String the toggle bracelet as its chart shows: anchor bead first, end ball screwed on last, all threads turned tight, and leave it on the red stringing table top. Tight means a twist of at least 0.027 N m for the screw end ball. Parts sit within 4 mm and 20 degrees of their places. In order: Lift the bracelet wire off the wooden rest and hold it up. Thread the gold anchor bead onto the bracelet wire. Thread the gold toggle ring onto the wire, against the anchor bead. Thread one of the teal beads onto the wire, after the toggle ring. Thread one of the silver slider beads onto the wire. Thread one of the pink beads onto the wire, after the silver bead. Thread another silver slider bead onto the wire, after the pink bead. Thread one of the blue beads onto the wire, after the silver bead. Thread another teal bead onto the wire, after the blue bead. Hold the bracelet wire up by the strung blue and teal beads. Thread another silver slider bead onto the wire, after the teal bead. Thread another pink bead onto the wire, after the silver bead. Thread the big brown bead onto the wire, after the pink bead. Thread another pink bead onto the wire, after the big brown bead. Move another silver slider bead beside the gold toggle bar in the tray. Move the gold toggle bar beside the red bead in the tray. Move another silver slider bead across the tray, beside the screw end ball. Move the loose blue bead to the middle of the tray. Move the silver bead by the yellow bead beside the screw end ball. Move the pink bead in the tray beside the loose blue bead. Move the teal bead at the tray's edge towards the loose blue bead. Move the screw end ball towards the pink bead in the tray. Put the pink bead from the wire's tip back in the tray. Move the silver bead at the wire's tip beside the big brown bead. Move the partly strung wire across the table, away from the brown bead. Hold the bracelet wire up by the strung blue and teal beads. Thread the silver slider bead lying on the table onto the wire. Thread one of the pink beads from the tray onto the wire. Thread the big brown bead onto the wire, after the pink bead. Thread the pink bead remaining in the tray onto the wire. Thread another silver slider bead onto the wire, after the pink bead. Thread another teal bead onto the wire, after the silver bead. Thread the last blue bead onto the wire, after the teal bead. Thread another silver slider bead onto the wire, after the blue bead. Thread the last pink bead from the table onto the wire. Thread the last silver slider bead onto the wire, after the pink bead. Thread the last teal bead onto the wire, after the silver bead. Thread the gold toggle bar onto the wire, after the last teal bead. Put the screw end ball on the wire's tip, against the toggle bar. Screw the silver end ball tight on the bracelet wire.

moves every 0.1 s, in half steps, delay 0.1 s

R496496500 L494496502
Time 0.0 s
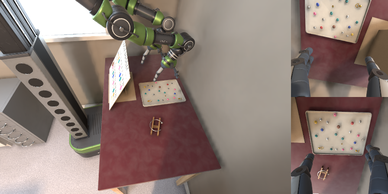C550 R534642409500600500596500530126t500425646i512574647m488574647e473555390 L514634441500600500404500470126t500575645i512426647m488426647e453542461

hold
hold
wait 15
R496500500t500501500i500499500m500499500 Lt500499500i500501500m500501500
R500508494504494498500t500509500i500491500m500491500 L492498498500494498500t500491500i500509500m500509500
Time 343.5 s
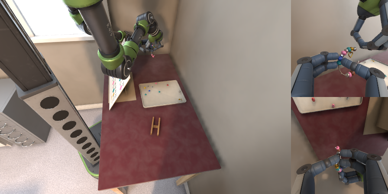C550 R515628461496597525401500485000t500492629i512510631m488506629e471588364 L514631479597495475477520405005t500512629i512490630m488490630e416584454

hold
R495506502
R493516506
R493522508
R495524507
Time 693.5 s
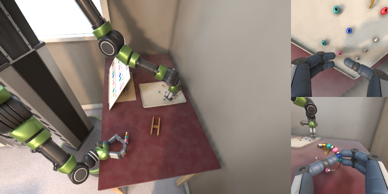C550 R479667313596499529528484406005t500488629i512511630m488511630e386597311 L548676397500600500574500567019t500518630i512483630m488483630e458587408

L498508501497500503500
L497518503495500504500
L497524503
L497526503497500503500
L498522501
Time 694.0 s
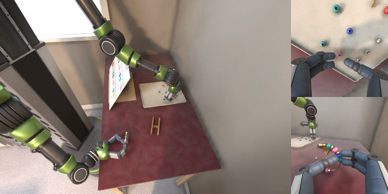C550 R479667313596499529528484406005t500488629i512511630m488511630e386597311 L548678397499600499574502567019t500518630i512483630m488483630e460586408

L498518501
L498510501
hold
hold
Lt500496500i500504500m500504500
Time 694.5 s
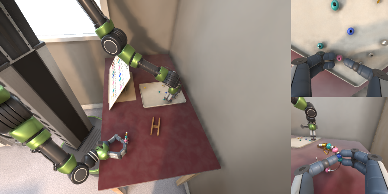C550 R479667313596499529528484406005t500488629i512511630m488511630e386597311 L548682397498600498574503567018t500518629i512483630m488483630e462585407

Lt500495500m500505500
Li500505500
Lt500496500i500505500m500505500
Lt500496500i500505500m500505500
Lt500496501i500505500m500505500
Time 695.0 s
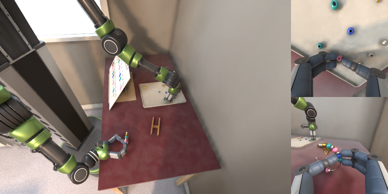C550 R479667313596499529528484406005t500488629i512511630m488511630e387597311 L548682397498600498574503567008t500513629i512488630m488487630e463585407

Lt500501501i500499500m500505500
Lm500505500
Lt500499500i500502499m500500499
Lt500496499i500504499m500500499
hold
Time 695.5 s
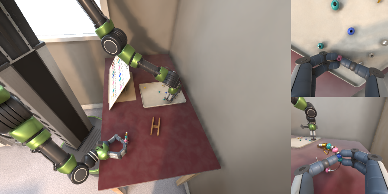C550 R479667313596499529528484406005t500488629i512511630m488511630e387597311 L548682397498600498574503567003t500511629i512488631m488494630e463585407

L498502501t500497498i500505498
hold
L497504500
Lt500498499
L497498500
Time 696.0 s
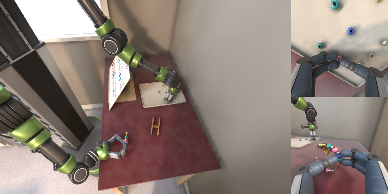C550 R479667313596499529528484406005t500488629i512511630m488511630e387597311 L548682397498600498574503567002t500510628i512488631m488493630e463584407

L498490501
L498482501
L498472501
L498462501
L497458500
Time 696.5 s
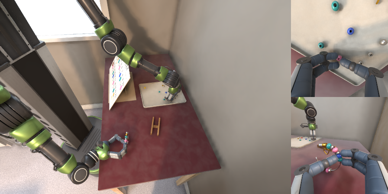C550 R479667313596499529529484406005t500488629i512511630m488511630e387597311 L548680397498600498574503567002t500510628i512488631m488493630e461585407

L496468501
hold
hold
hold
hold
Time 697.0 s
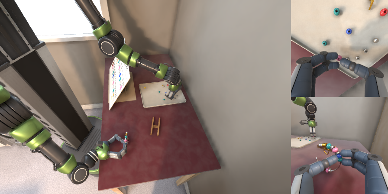C550 R479667313596499529528484406005t500488629i512511630m488511630e386597311 L548675397498600498574503567002t500510628i512488631m488493630e458587408

hold
hold
hold
hold
hold
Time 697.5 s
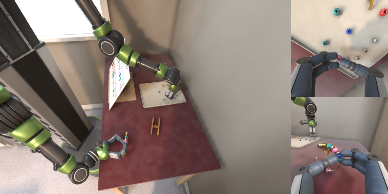C550 R479667313596499529528484406005t500488629i512511630m488511630e386597311 L548675397498600498574503567002t500510628i512488631m488493630e458587408

hold
hold
hold
hold
Lt500499500i500505496
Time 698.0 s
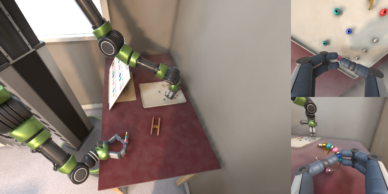C550 R479667313596499529528484406005t500488629i512511630m488511630e386597311 L548675397498600498574503567002t500510628i512488631m488493630e458587408

hold
hold
hold
hold
hold
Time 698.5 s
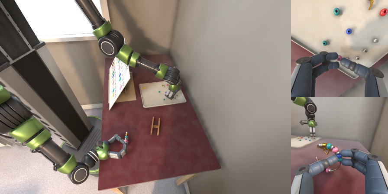C550 R479667313596499529528484406005t500488629i512511630m488511630e386597311 L548675397498600498574503567002t500510629i512488631m488493630e458587408

hold
hold
hold
hold
hold
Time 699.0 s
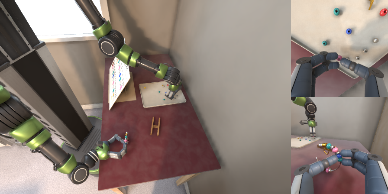C550 R479667313596499529528484406005t500488629i512511630m488511630e386597311 L548675397498600498574503567002t500510629i512488631m488493630e458587408

hold
hold
hold
hold
hold
